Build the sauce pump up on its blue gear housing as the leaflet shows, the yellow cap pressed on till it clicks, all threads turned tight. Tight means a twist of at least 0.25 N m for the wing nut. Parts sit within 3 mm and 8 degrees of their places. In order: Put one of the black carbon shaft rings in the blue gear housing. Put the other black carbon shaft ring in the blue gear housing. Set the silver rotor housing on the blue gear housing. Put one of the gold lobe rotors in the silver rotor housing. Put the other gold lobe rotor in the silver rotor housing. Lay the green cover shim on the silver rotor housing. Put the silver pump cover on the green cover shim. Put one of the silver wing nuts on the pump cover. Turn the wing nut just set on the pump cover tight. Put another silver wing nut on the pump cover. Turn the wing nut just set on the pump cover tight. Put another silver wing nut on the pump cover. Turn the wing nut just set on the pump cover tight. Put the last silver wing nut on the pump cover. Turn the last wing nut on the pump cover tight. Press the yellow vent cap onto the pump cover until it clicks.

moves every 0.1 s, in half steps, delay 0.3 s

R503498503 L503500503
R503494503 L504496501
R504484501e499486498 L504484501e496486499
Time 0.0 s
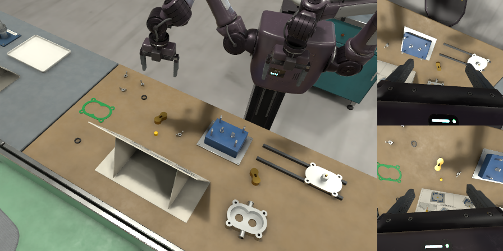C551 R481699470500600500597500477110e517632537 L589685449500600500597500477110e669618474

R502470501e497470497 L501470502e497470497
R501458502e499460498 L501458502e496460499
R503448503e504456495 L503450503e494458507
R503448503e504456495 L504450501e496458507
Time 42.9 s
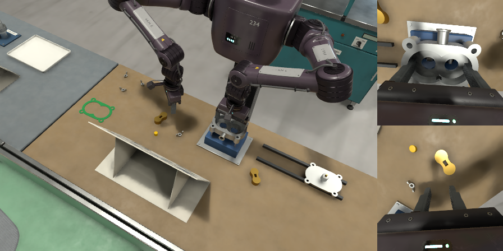C551 R493753472500600500472500596038e446648517 L552748444500600500413500549100e608646409

hold
L501502502
L501516502
L504520501
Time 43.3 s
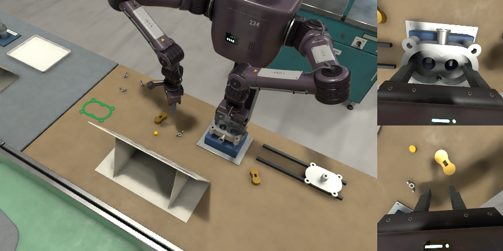C551 R493753472500600500472500596038e446648517 L552749444500600500413500549100e608647409

L502516501
L501510502
L501504504
hold
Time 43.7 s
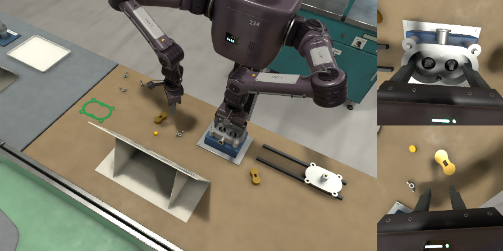C551 R493753472500600500472500596038e446648517 L552756444500600500413500549100e606651408

hold
L501496502500500500490
L501496502500500500490
L501496502500500500490
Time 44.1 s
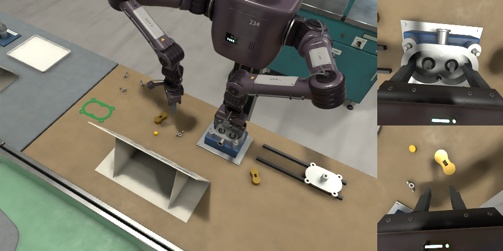C551 R493753472500600500472500596038e446648517 L552756444500600500413500549100e606652408

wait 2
L504500501500500500496
hold
L504500501
hold
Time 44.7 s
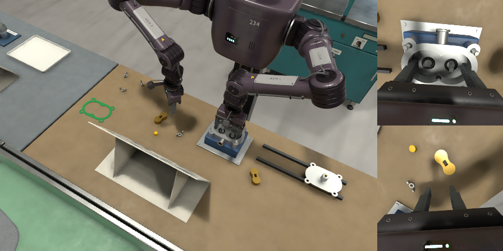C551 R493753472500600500472500596038e446648517 L552756444500600500413500549090e606651408

hold
hold
hold
R487504503500482500512 L502470501
R470510504500460500500e491518525 L502440499
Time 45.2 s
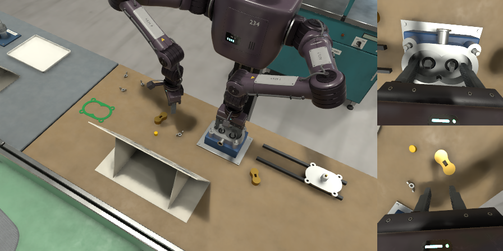C551 R493753472500600500472500596038e446648517 L552756444500600500413500549086e606651408

R457518505500446500500e490524530 L511428489
R452526508500440500500e488530536 L523434475
R461532506500448500500e491526526 L544452444
R474532503499464502500e498518508 L564470416
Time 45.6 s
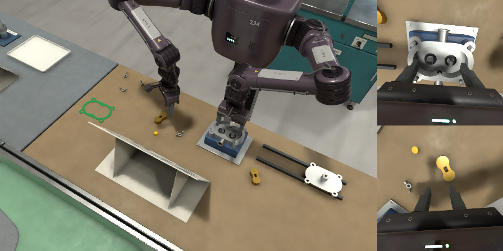C551 R486757473500600500444500583050e445651521 L554744442499600500413500549086e611645409

R490518499499482502500 L577490401e607498519
L579504399
R502498501 L577512401
L576524405
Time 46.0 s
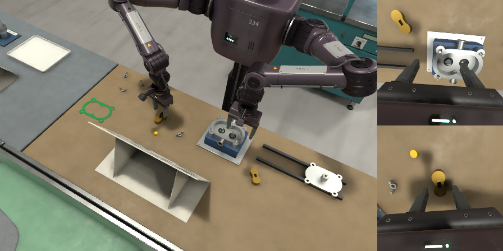C551 R481762473500600500426500568050e444655525 L567739423499600500413499549086e632642411

L568534409499500498500
L561542419e526516509
L544544444
R501498502 L525540468
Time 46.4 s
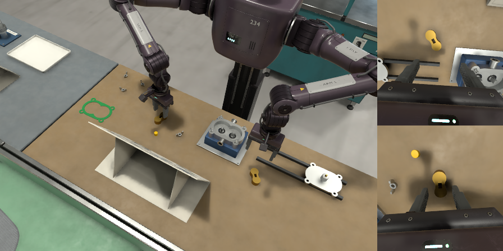C551 R481762473500600500427500568050e444655525 L581744405500600501413500549086e649646416

L511524489
L502506501e499510498
hold
hold
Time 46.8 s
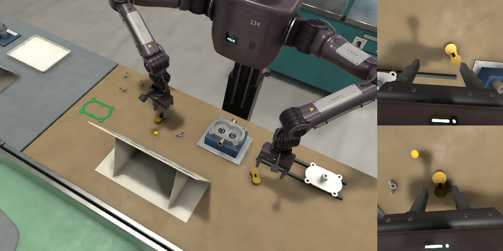C551 R481762473500600500427500568050e444655525 L588753396500600500413500549086e650649417

hold
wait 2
L498500501
hold
hold
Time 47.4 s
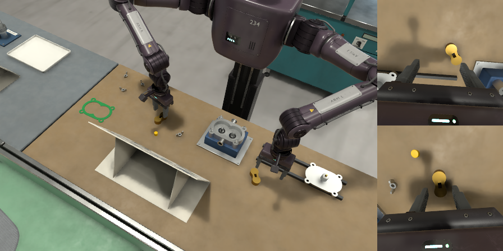C551 R481762473500600500427500568050e444655525 L588752396500600500413500549086e651650417

hold
R499518502e499524496 L501498502
R500536500e499538496
R499542502e501530490
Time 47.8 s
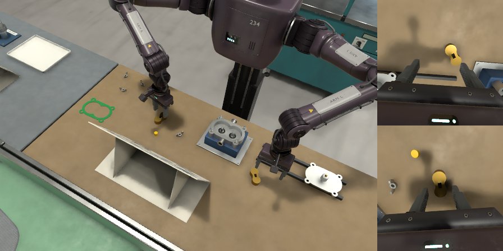C551 R481762473500600500427500568050e444655525 L587753396500600500413500549086e650650416

R502534501498500499460e503520490
R502524501498500499460
R501514502500500500460
hold
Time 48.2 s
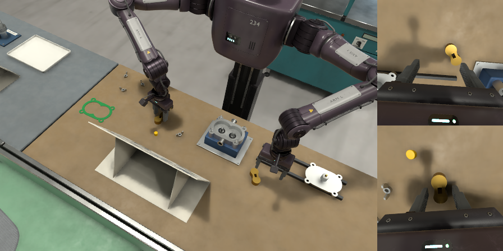C551 R481771473500600500427500568050e444661524 L587752396500600500413500549086e650650416

R499500502500500500465
hold
hold
hold
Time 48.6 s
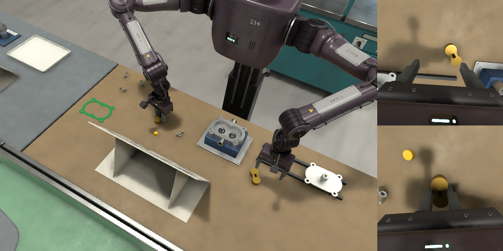C551 R481772473500600500427500568027e444662523 L588753396500600500413500549086e650650416

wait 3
R501498502
R501494502
R506474500
R516452494498498499500
R539436486499496502500
R566430479499494502500
R583434469500492500500
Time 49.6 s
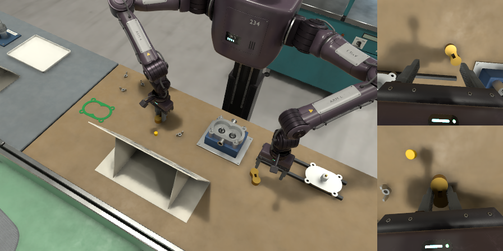C551 R483766472501600500426501567027e444660524 L587753396500600500413500549086e650650416

R591442465502490499500e532474413
R595450462502490501500e540476405
R597454462500490500500e551476406
R599458465501490498500e562460409
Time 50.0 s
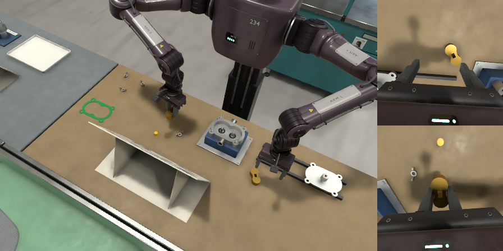C551 R499753466500600500422500563027e448655510 L588753396500600500413500549086e650650416

R599462463499490498500e573454414 L501498504
R601468463498490499500e580458420
R599472463500490500500e584468428
R597482464500490500500e579486437
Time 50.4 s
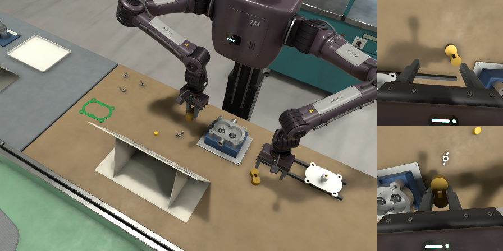C551 R520745457500600500418500557027e461647490 L588753396500600500413500549086e650650416

R588494468499492498500e574502448
R562508478499494498500
R535518487
R514514495500498500500
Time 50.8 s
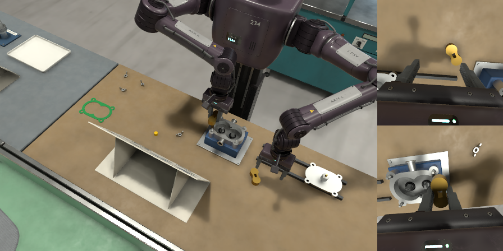C551 R544742448501600500414500551027e479643475 L588753396500600500413500549086e650650416

hold
hold
hold
hold
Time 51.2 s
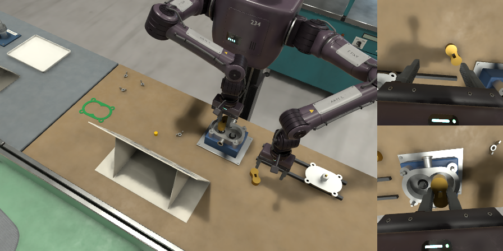C551 R547744446500600501413500549027e484645472 L588753396500600500413500549086e650650416

hold
R499498504
R498498506
hold
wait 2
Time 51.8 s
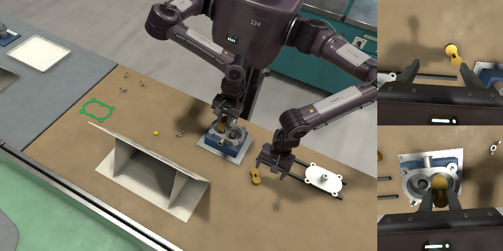C551 R547744446500600501413500549027e484645472 L588753396500600500413500549086e650650416

R501502504498500499500
R502510507
R500518506
R501520504
R499522502
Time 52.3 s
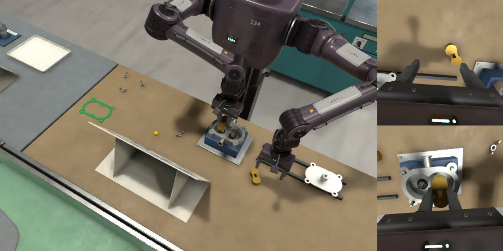C551 R547746447501600500413501549027e484646472 L588753396500600500413500549086e650650416

R499526502
R499524502
R499522504
R499516504
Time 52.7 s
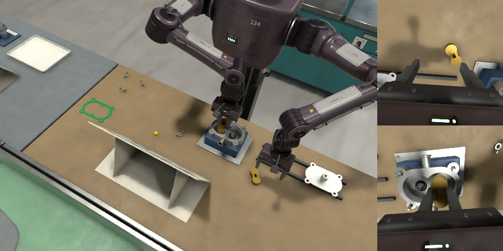C551 R547750447501600500413500549027e485649471 L588753396500600500413500549086e650650416

R499508504
R499502502
hold
hold
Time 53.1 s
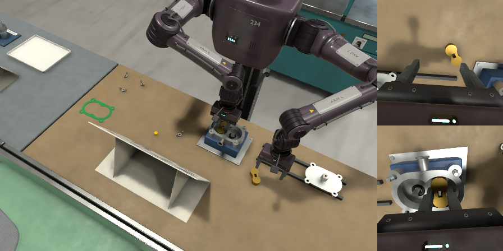C551 R547755447501600500413501549027e485652470 L588753396500600500413500549086e650650416

R499500504500500500510
R499500504500500500508
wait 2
R499486502 L494500507500490500464
R499462502 L484506512500470500500
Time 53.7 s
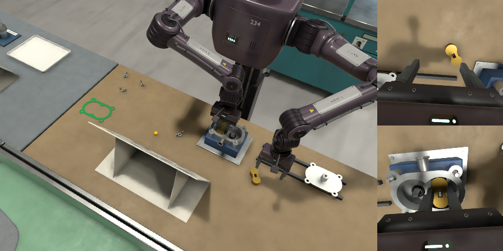C551 R547756447500600500413500549037e485652470 L588753396500600500413500549086e650650416

R495446505 L474516518500452500500
R485442508 L465524522500436500500
R461454512 L467530522500438500500
R433474517e446474539 L475534516498454499500
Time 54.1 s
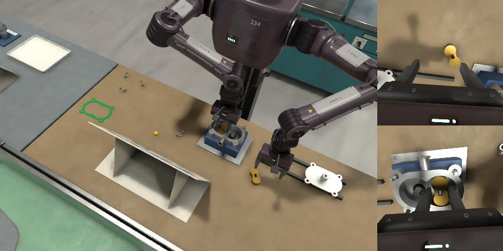C551 R547749447501600500413501549035e484648471 L585755398500600500405500530070e648651415

R409494523 L485526510498472499500
R399510526 L492510506500488500500
R397520528
R397526528
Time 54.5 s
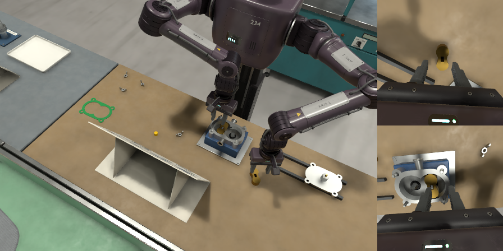C551 R536743449501600500413501549035e472643480 L580761401501600500400501496050e642655412

R402530525
R406532524e455508560
R421528522
R442520515499502502500
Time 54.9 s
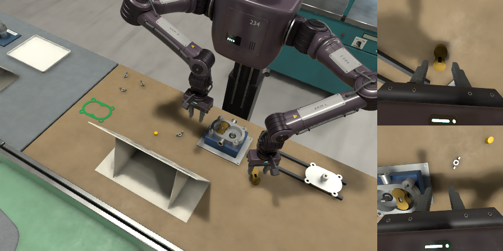C551 R513747455501600500413501549035e458645495 L579762401501600501400501493050e642656412

R466512509
R486504505
hold
hold
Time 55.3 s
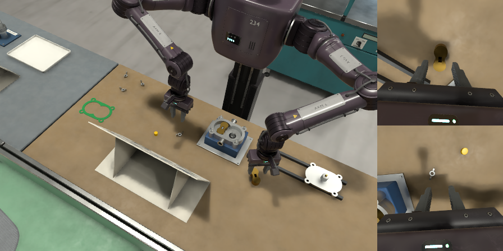C551 R498753459500600500413500550035e452646503 L579762401501600500400501494050e642656412

hold
hold
L499518502498500501500
L500536500
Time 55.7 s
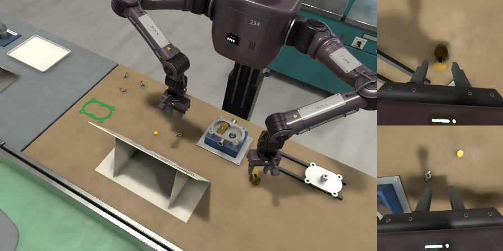C551 R497753458500600500413500550035e452646504 L579762401501600501400501494050e642656412

L502542501
Re501500498 L500536500500498500460e491528495
L499524504500498500460
L501512504500500500460
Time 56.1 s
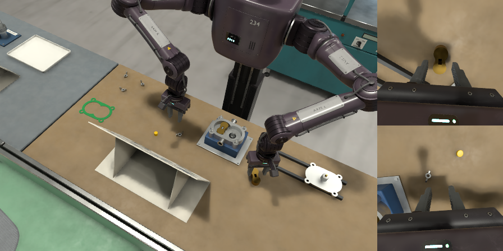C551 R497753459500600500413500550035e452646504 L579768400500600500400500493050e641659411

hold
hold
L499498502498500499464
hold
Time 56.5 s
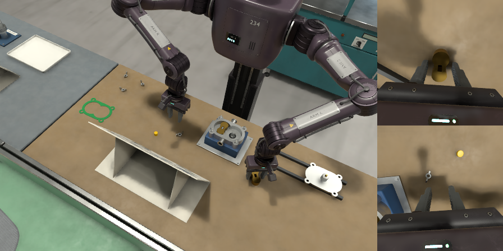C551 R497753458500600500413500550035e452646503 L579772401500600500400500493036e640662411

hold
hold
hold
L499468502
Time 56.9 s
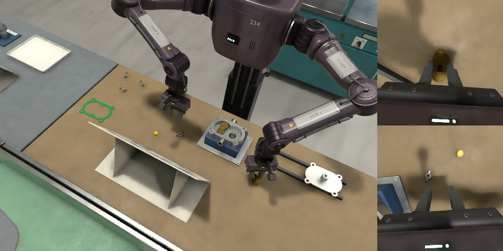C551 R497753458500600500413500550035e452646503 L579772401500600500400500493027e640662411

L500436508499496502500
L501408527499486502500
L503394549500476500500
L499400572501462498500
L487418592501448498500e492462500
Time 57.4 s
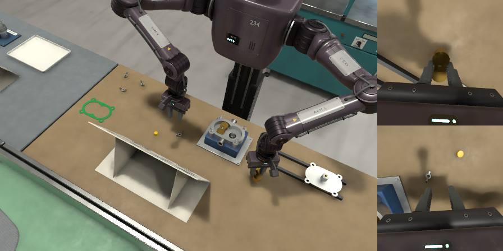C551 R497753458500600500413500550035e452646503 L579760403499600499401499488027e645658413

L455440596501438498500e449448482
L427462592502432499500e402448471
L416484589502428499500e379468471
L419500586502432499500e375474480
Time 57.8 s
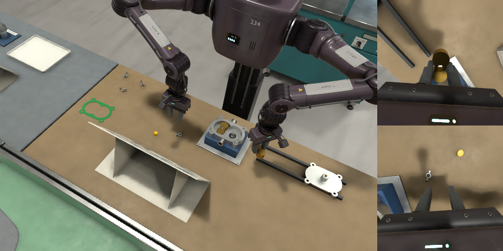C551 R498753459500600500413500550035e452646503 L573741423500600499415499448027e644649413

L443514572502446501500e403486490
L467518551499464502500
L490512528500482500500
hold
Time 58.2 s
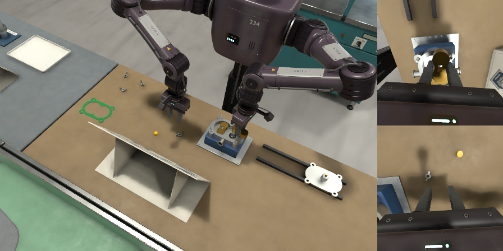C551 R497753458500600500413500550035e452646503 L559742437501600500443500418027e619643409

L502498501
hold
hold
hold
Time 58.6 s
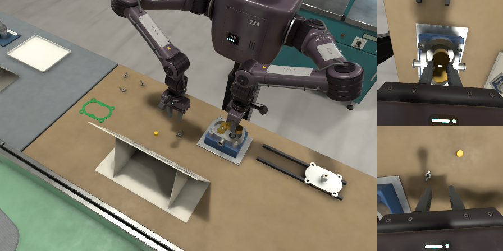C551 R497753458500600500413500550035e452646503 L557744441501600500450501413027e615644409

L504504501499498502500
L506512502
L506518502
L504520501
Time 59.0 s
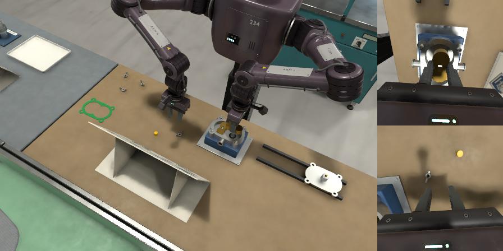C551 R497753459500600500413500550035e452646503 L557745441501600500451500413027e615645409

L499524502
L499526502
L501524502
L501520502
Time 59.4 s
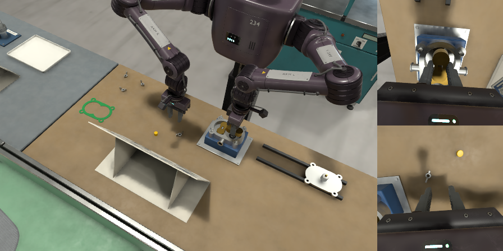C551 R497753458500600500413500550035e452646503 L558751441500600500451500413027e615648408

L501516502
L502510501
hold
hold
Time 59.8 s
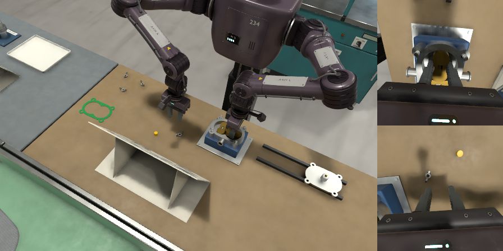C551 R497753459500600500413500550035e452646503 L558755441500600500451500413027e613651408

R501500502
L501502502500500500510
L501502502500500500508
hold
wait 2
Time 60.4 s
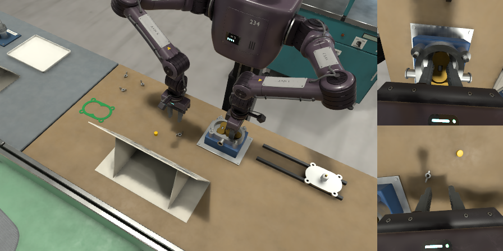C551 R497753459500600500413500550035e452646503 L558755441500600500451500413027e613652408

hold
R497498503500502500540 L501496502
R475500510500512500540 L501484502
R443502518500526500540 L501472502
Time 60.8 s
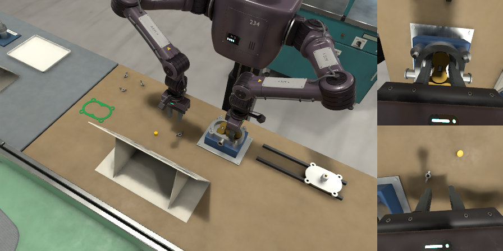C551 R497754459500600500413500550035e452646503 L558756441500600500451500413035e613652408

R414506526500542500540e465522575 L499464502
R393508535500552500540e465528592 L500458500
R384510539500556500540 L505460495
R382508536499558502534 L512468487
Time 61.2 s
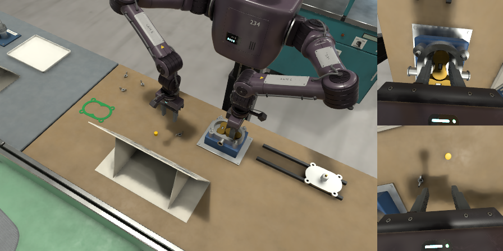C551 R486754462500600500425500566062e447649514 L558751440500600500451500413035e615649408

R382508536499560502500e490526576 L525476469e540482507
R385510535500558500500 L535484454e554486508
R385512535500558500500 L544494439e566496510
R383510534499558502500 L550504431
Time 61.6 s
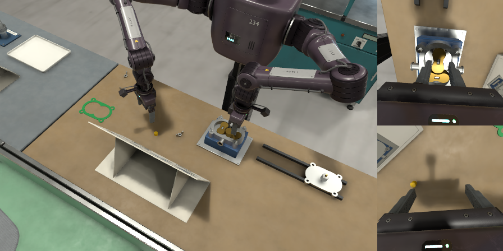C551 R456757471501600500465500594110e443654534 L561743435500600500451500413035e621644409

R383510534501558502500 L550516431
R385512535502556501500 L545524440
R387516533500556500500 L535530454
R396516532499552502500 L525534469
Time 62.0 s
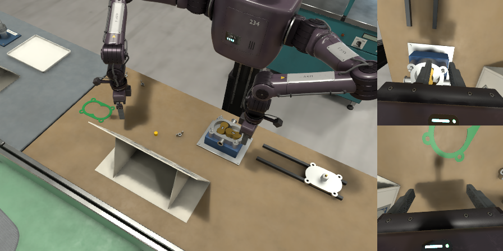C551 R433759477500600500503500600110e443657543 L570744423500600500451500413035e636645411

R420516526499540502500 L515532483
R448516517499526502500 L506524493
R475510510499512502500 L505512497
L504504501
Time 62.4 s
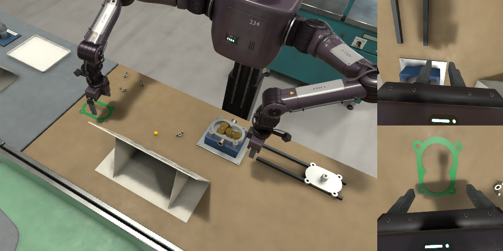C551 R409764484501600500543500590110e442660542 L575752415500600500451501413035e641649412

hold
hold
hold
hold
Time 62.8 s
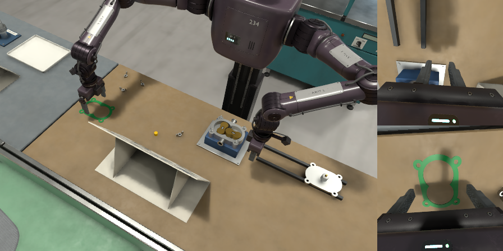C551 R407765485500600500545500589110e442660541 L575753415500600500451500413035e641650412

R504498499
R505498497 L504500499
hold
hold
hold
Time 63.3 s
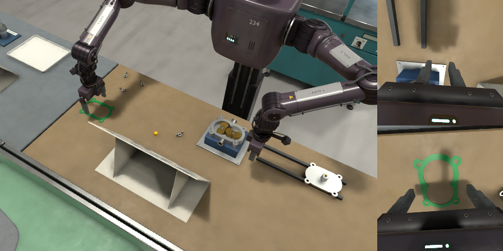C551 R407765484500600500545500589110e442660541 L575753414500600500451500413035e641650412

R504514501500502500500 L501498502
R502532501
R502534501
R502528501502500501460
